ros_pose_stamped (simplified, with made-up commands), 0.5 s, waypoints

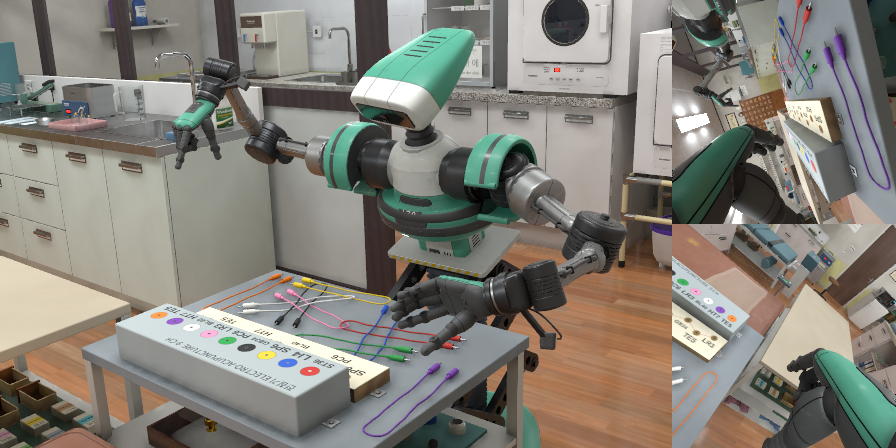R 446 -398 321, 0 0 -100, 100 0 0, 72, tips 15 -12 123, 16 105 124, 6 43 75, -10 40 66, -21 39 59. L 639 355 146, 74 -51 -43, 57 82 0, 96, tips 15 12 123, 21 -106 124, 4 -106 125, -13 -107 122, -28 -104 102. Base. Camera 1573 1043 676, -71 -64 -28, -66 75 -5
right_pose: {position: {x: 0.4461, y: -0.3976, z: 0.3207}, orientation: {x: -0.707, y: -0.707, z: -0.001, w: 0.000}}
right_gripper: {position: 0.0718}
right_thumb: {thumb_x: 0.0151, thumb_y: -0.0123, thumb_z: 0.1230}
right_index: {index_x: 0.0155, index_y: 0.1055, index_z: 0.1238}
right_middle: {middle_x: 0.0063, middle_y: 0.0435, middle_z: 0.0748}
right_ring: {ring_x: -0.0101, ring_y: 0.0398, ring_z: 0.0663}
right_little: {little_x: -0.0211, little_y: 0.0386, little_z: 0.0594}
left_pose: {position: {x: 0.6388, y: 0.3548, z: 0.1457}, orientation: {x: 0.252, y: 0.806, z: -0.159, w: 0.511}}
left_gripper: {position: 0.0960}
left_thumb: {thumb_x: 0.0150, thumb_y: 0.0120, thumb_z: 0.1231}
left_index: {index_x: 0.0211, index_y: -0.1057, index_z: 0.1242}
left_middle: {middle_x: 0.0040, middle_y: -0.1062, middle_z: 0.1253}
left_ring: {ring_x: -0.0125, ring_y: -0.1069, ring_z: 0.1216}
left_little: {little_x: -0.0281, little_y: -0.1044, little_z: 0.1022}
base: {forward: 0.0000, left: 0.0000, turn_left: 0.000}

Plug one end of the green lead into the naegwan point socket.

right_pose: {position: {x: 0.5174, y: -0.3654, z: 0.2368}, orientation: {x: -0.747, y: -0.645, z: -0.102, w: 0.123}}
right_gripper: {position: 0.0714}
right_thumb: {thumb_x: 0.0149, thumb_y: -0.0120, thumb_z: 0.1231}
right_index: {index_x: 0.0157, index_y: 0.1056, index_z: 0.1242}
right_middle: {middle_x: 0.0063, middle_y: 0.0434, middle_z: 0.0747}
right_ring: {ring_x: -0.0101, ring_y: 0.0396, ring_z: 0.0660}
right_little: {little_x: -0.0207, little_y: 0.0382, little_z: 0.0596}
left_pose: {position: {x: 0.6386, y: 0.3549, z: 0.1458}, orientation: {x: 0.252, y: 0.807, z: -0.159, w: 0.511}}
